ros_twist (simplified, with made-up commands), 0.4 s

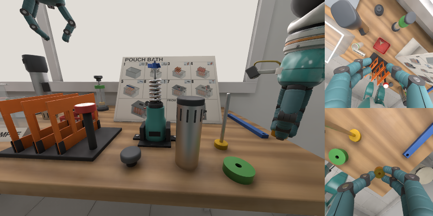R 347 -297 64, 0 0 -100, 49 -87 1, 14, tips 0 -16 145, 12 17 147, -12 13 147. L 642 257 303, 0 -1 -100, 38 -93 1, 32, tips 0 25 146, 12 -24 147, -12 -24 146. Base. Camera 189 -16 166, 95 -17 -26, -17 -98 0

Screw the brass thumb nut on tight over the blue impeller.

right_twist: {linear: {x: 0.070, y: 0.126, z: 0.220}, angular: {x: 0.01, y: 0.01, z: 1.37}}
right_gripper: {position: 0.000}
right_thumb: {thumb_x: 0.000, thumb_y: 0.011, thumb_z: -0.006}
right_index: {index_x: 0.000, index_y: -0.010, index_z: -0.005}
right_middle: {middle_x: 0.000, middle_y: -0.009, middle_z: -0.007}
left_twist: {linear: {x: 0.000, y: 0.000, z: 0.000}, angular: {x: 0.00, y: 0.00, z: 0.00}}
left_gripper: {position: 0.033}
left_thumb: {thumb_x: 0.000, thumb_y: 0.000, thumb_z: 0.000}
left_index: {index_x: 0.000, index_y: 0.000, index_z: 0.000}
left_middle: {middle_x: 0.000, middle_y: 0.000, middle_z: 0.000}
cmd_vel: {linear: {x: 0.000, y: 0.000}, angular: {z: 0.000}}
